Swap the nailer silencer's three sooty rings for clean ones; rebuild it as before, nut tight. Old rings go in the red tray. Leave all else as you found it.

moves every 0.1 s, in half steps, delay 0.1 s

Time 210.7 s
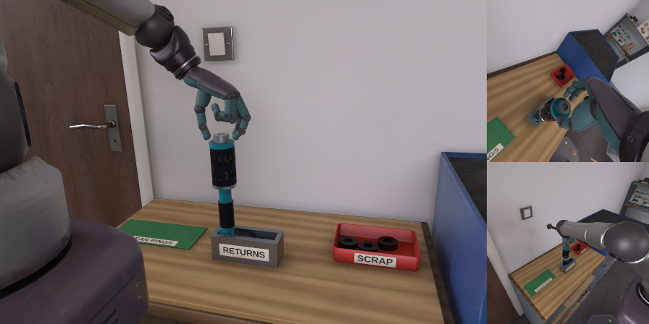C517 R487543443498600499597502523043t515518625i524576626m506576625r490540566l479539559e416448369

R500498498504384498500
R500496498504398498500
R502494500504412498500e649450449
R502492500504422500500
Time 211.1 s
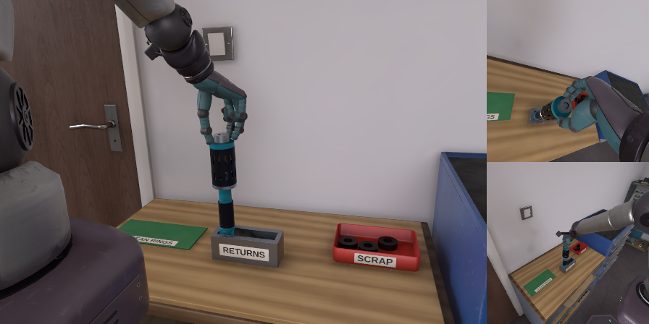C517 R487543443499600499568501573043t515518625i524576626m506576625r490540566l479539559e434437361

R502494500502428500500e639482457
R502494498502428500500e641492457
R502494498502424500500e634504462
R502494498502420502500e630514466
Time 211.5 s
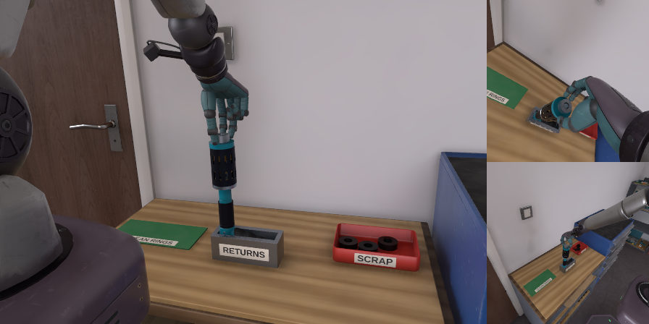C517 R487543443501600499526501597043t515518625i524576626m506576625r490540566l479539559e462432353

R502494500502418502500
R502494502502402502500
R502494502502380502500
R502494500502362504500
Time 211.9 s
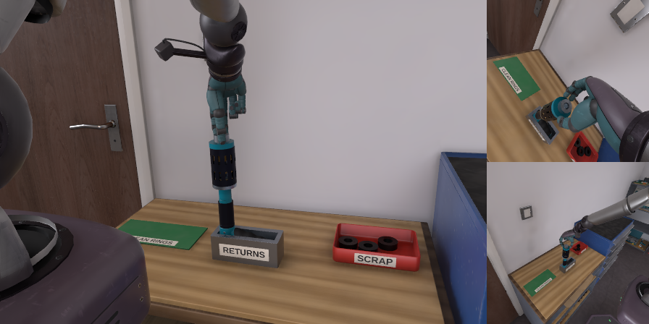C517 R487543443501600499485502599043t515518625i524576626m506576625r490540566l479539559e477435350

R504496498502352504500e607592542
R502498498502350504500
R502500498500348502500
R500502498500362502500
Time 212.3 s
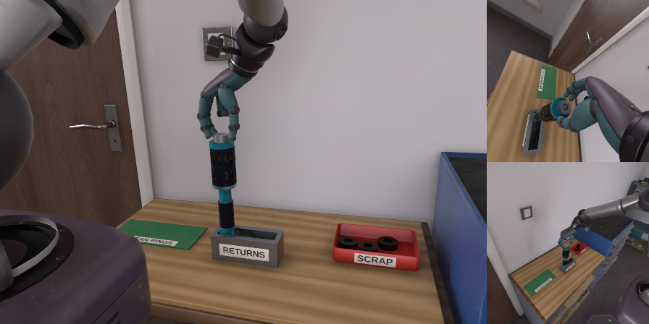C517 R487542444501600501413500549043t515518625i524576626m506576625r490540566l479539559e497453358

R500502496498382500500
R501502494498418500500
R500500496498454500500
R500498496
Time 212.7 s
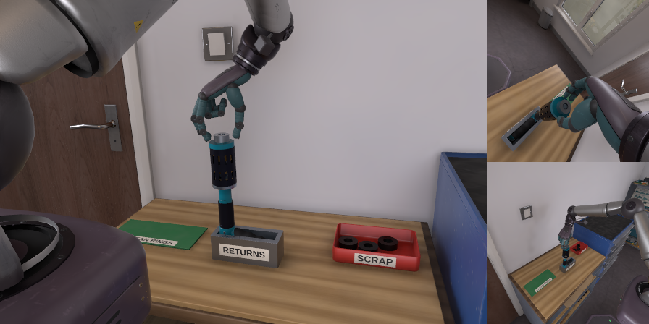C517 R487543444500600501400500492043t515518625i524576626m506576625r490540566l479539559e498462367

hold
hold
hold
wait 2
R498500498
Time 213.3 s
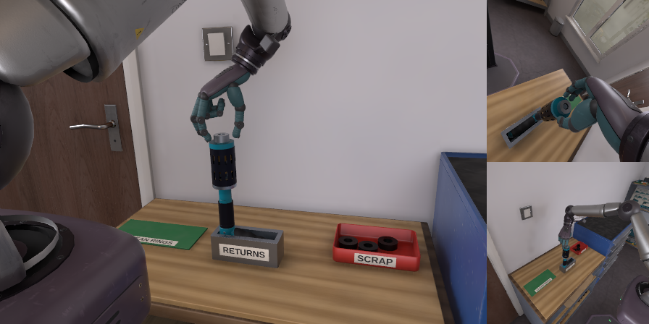C517 R487543443500600500401500484043t515518625i524576626m506576625r490540566l479539559e498464369

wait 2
R498500498
Rt500506500i499494500m500495500
hold
Rt500505500i500494500m500495500
Rt500505500i500494500m500495500
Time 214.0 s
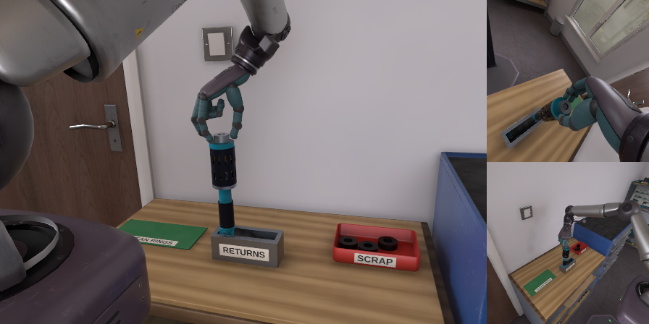C517 R486543443500600500401500484033t515523625i523570626m506571625r490540566l479539559e498464369

Rt500504500i500495500m500495500
Rt499500500i500494500m500495500
Ri500499500m500495500
Rt500503499i500498499m500499499
Rt501513497i499495498m500498498r500500499l500500499
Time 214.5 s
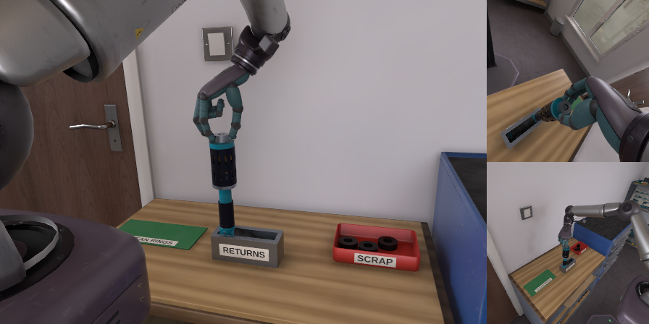C517 R486543444500600500401500484028t515523625i524566626m506565626r490540566l479539559e498464369

Rt502520495i499491497m500494497r500500497l500500497
Rt502517496i499491498
Rt502515496r500500497l501500497
Rr500500497
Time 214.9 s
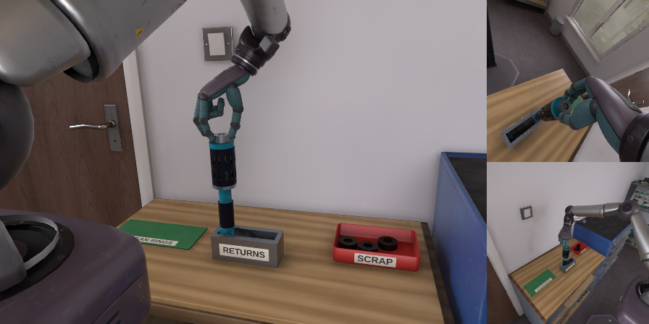C517 R487543443500600500401500484025t515526624i524566626m506566625r490540563l479539557e498464369

Rr500500497l501501498
Rr500500497l500500498
hold
Rr500501497l500500498
R498498498500514500500
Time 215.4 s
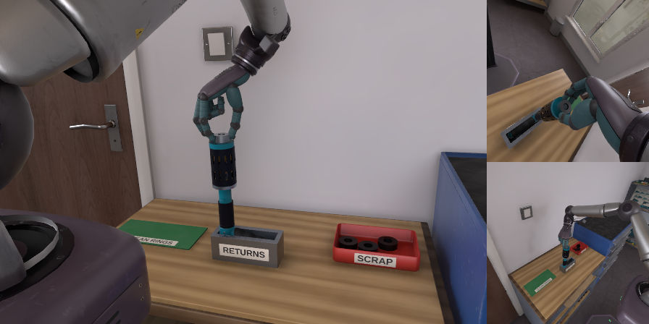C517 R487543443500600500401500484025t515526624i524566626m506565625r491540559l479540554e498464369

R498498496500540500500
R500498496500574500500r499501499l500501499
R500498496500606500500
R500498496500628500500t503516496i498490497r499501499l500501499
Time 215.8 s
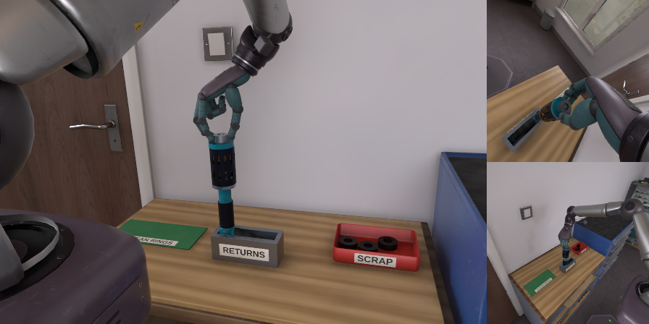C517 R486543443500600500400500501025t515526624i524566626m506565625r490541557l479540552e498461365

R500498496502640500500t503518495i498489497m500492497r500501499l500501499
R503498494502644500500t504520494m500491497
R503498494502646500500t504522494i498488496r500501499
R501498494502638500500
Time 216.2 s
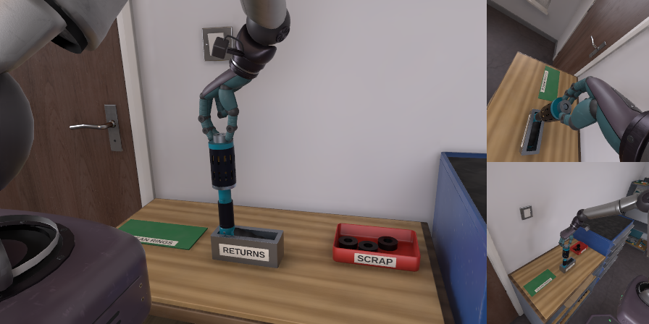C517 R486543443500600500427500568024t515526624i524566626m507565625r490542556l478542551e494447353

R500500496500626500500
R500500496500614498500
R500498498500600498500
R498498498502586498500e360478533
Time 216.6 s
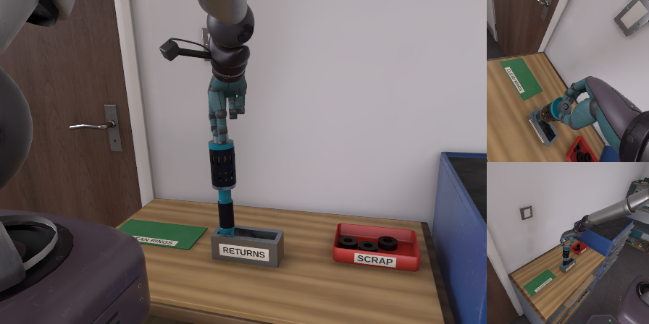C517 R487543443499600499500501600024t515526624i524565625m507565625r490543556l478542551e469434351

R498498498502574498500
R498498498502570498500e366504538
R498500498500572500500
R498500500500576500500e349532544
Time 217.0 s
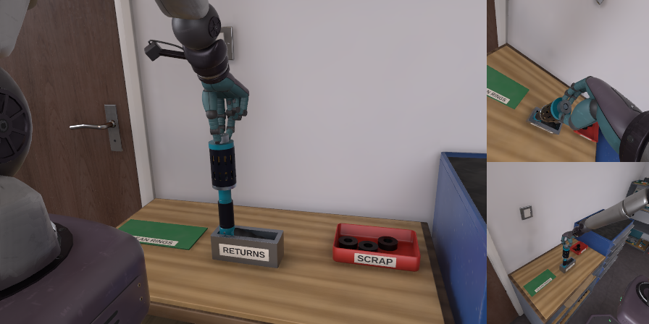C517 R487543443499600500538500593024t515526624i524565625m507565625r490543556l478542551e454432355

R498498500498580498500e349544546
R500498498498588498500
R500498498498606498500
R500498498500620498500
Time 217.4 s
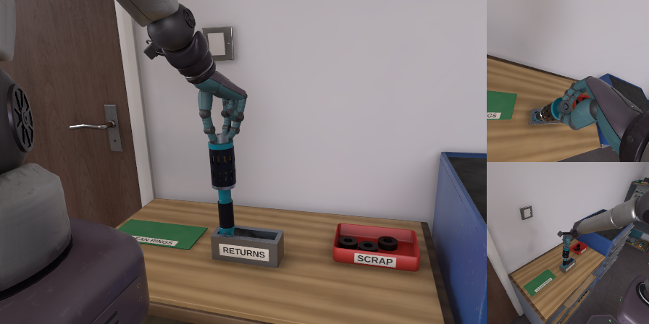C517 R487543443498600500578501562024t515526624i524565625m507565625r490543556l478542551e425441365

R496496500500616496500
R496496500498602496500
R496498500498582498500
R498498498498568500500
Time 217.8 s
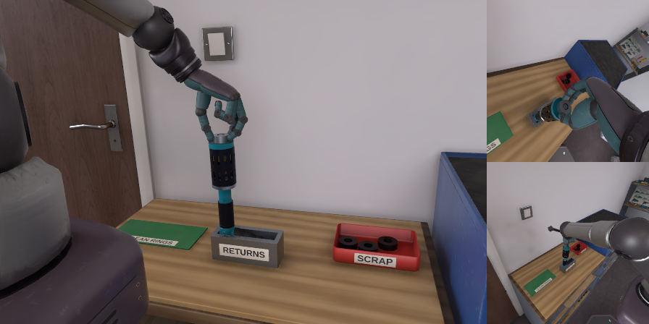C517 R487543443500600501600500504024t515526624i524566625m507565625r490543556l478542551e410457374

R498498498500560500500t503515496i499491498m499494498
R500498496500556500500
R500498498500556500500
R502498498498556500500
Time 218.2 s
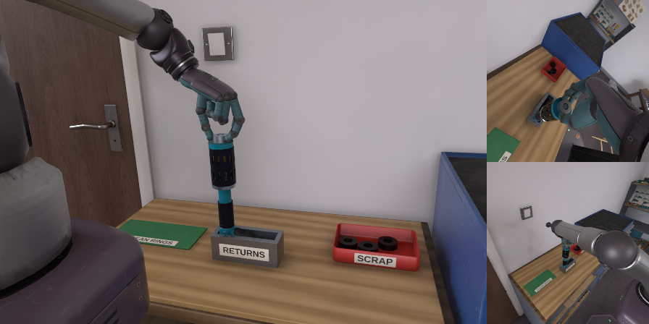C517 R486543443500600501595500470025t515526624i525566626m506565625r490543556l478542551e410464380

R502498498498556500500
R502498498500556500500t505516496i497490497
R500498496500554502500t505518495i497488496m500493497
R500498496500550502500t506520494i497487496m500492497
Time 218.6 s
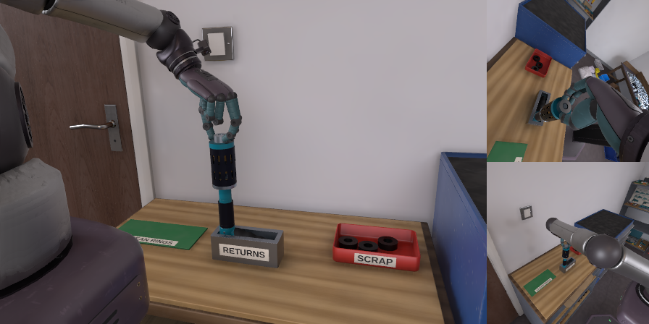C517 R486543443501600500581499442024t514527624i524566626m506565625r490543556l478542551e414471386

R500498496500536502500t506521494
hold
Rt507521494
hold
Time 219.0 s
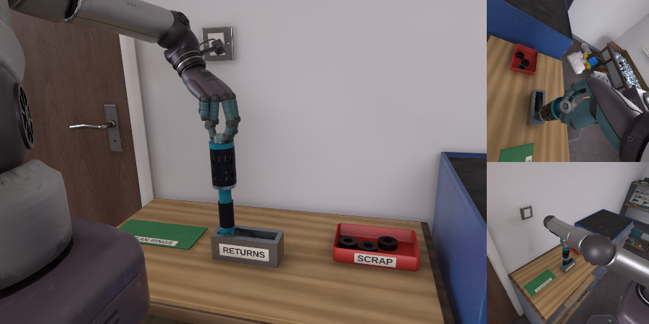C517 R486543443500600500569500428024t513527624i524566626m506565625r490543556l478542551e417473389

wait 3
R504498496
Rt508521494
R504496496
hold
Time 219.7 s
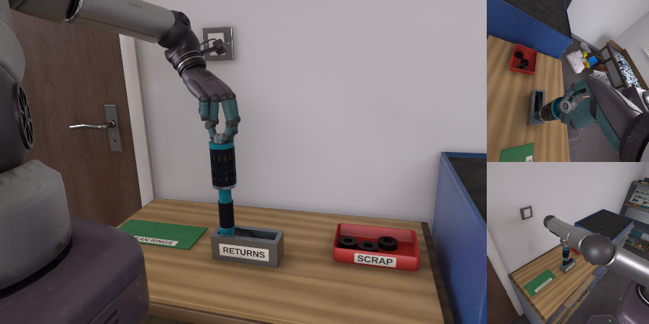C517 R486543443500600500569500427024t514527624i524566626m506565625r490543556l478542551e417473389

hold
Rt505520494
Rt502510498i499494499m500496499
Rt499500500i500501500m500501500
Rt500498500i500502500m500502500
Rt500496500i500504500m500504500
Rt500492500i500510500m500509500r500498502l500499502
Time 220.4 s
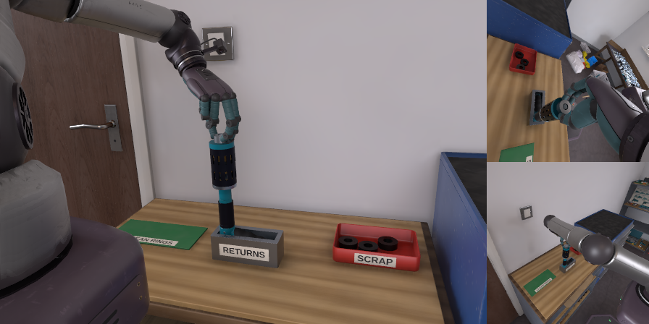C517 R487543443500600500568500427028t516524625i524568626m506567625r490543556l478542551e418473389

Ri500508500r500499504l500499503
R500500498t499497500r500497505l501498506
Ri499500500r500499506l500499504
Rl500500503
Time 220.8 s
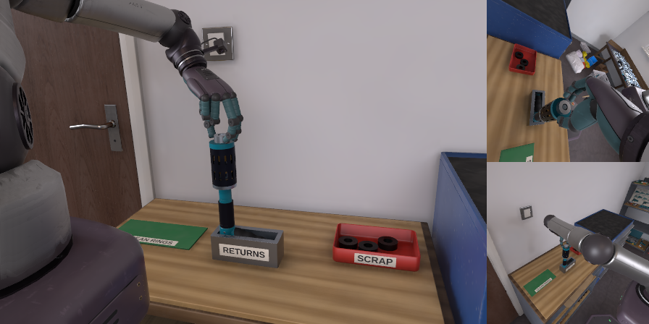C517 R487543443500600500568500427043t515518625i524576626m506575625r490540561l478540555e418473389

Rr500501503l500500502
Rr500500502
Rr500500502
Rl501500501
Rr500500501
hold
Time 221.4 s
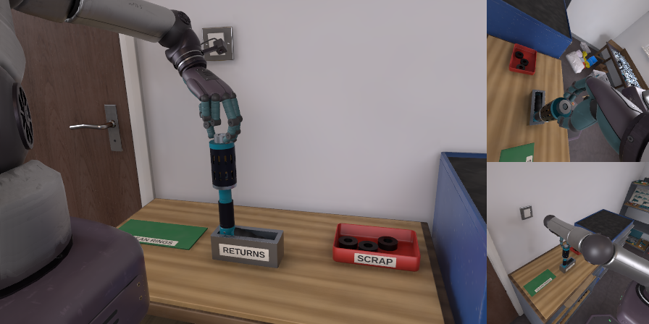C517 R486543443500600500568500427042t515518625i523575626m506575625r490540566l479539560e418473389

Rl500499501
hold
R502498498
R504498500t500506500i500493500m500495500
hold
Rt500506500i500493500m500495500
Rt500505500i500493500m501495500
Rt500505500i500493500m501495500
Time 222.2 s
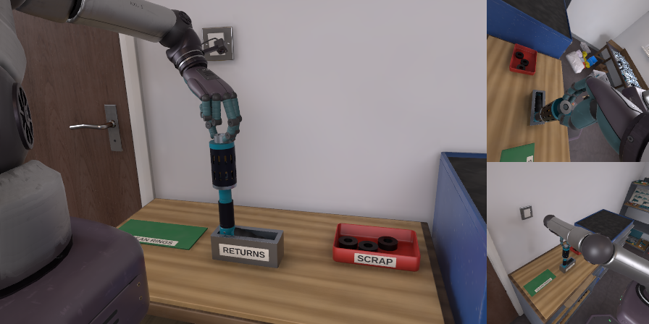C517 R487543443500600500568500427029t515524625i524567626m506570625r490540566l478539560e418473389

Rt500500499i500498499m500495500
Rt500503499i500496499m500499500
Rt501514497i499492498m500496498r500500499l500500499
Rt502522494i498488497m500493497r500500497l501500497
Rt502524493i498487496m499491496
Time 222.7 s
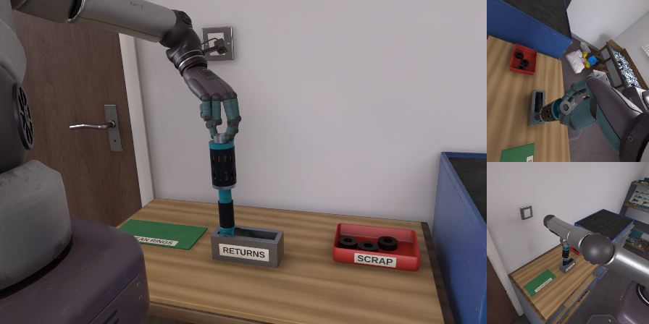C517 R487543443500600500568500427025t515526625i524565626m507566625r490540565l478539559e418473389

Rr500500497l501501497
Ri498486496r500500497l501501497
Rr500500497
Rr500500497l500500498
